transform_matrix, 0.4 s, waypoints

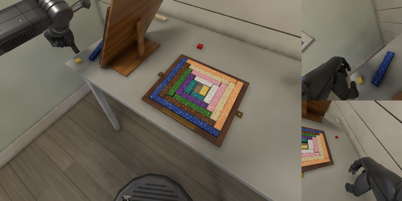R 477 -399 953, 0 0 -100, 99 17 0, 34, tips 15 22 124, 24 71 126, 7 71 125, -10 40 66, -22 39 59. L 614 386 865, 0 0 -100, -58 -81 0, 20, tips 16 -22 106, 17 -72 108, 7 -44 75, -10 -40 66, -22 -39 60. Base. Head 6 47. Camera 157 8 1240, 54 7 -84, 10 -99 -2
right matrix: -0.172 0.985 0.003 0.477 0.985 0.172 0.000 -0.399 -0.001 0.003 -1.000 0.953; gripper: 0.034; thumb: 0.015 0.022 0.124; index: 0.024 0.071 0.126; middle: 0.007 0.071 0.125; ring: -0.010 0.040 0.066; little: -0.022 0.039 0.059
left matrix: 0.814 -0.581 0.000 0.614 -0.581 -0.814 0.001 0.386 -0.001 -0.001 -1.000 0.865; gripper: 0.020; thumb: 0.016 -0.022 0.106; index: 0.017 -0.072 0.108; middle: 0.007 -0.044 0.075; ring: -0.010 -0.040 0.066; little: -0.022 -0.039 0.060
base: 0.000 0.000 0.000
head: 0.106 0.821

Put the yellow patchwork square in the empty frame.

right matrix: -0.172 0.985 0.002 0.478 0.985 0.172 0.000 -0.399 0.000 0.002 -1.000 0.952; middle: 0.007 0.070 0.125; little: -0.021 0.039 0.060
left matrix: 0.814 -0.582 -0.001 0.612 -0.582 -0.814 0.001 0.388 -0.002 -0.001 -1.000 0.807; index: 0.017 -0.071 0.108; ring: -0.010 -0.040 0.067; little: -0.021 -0.039 0.060
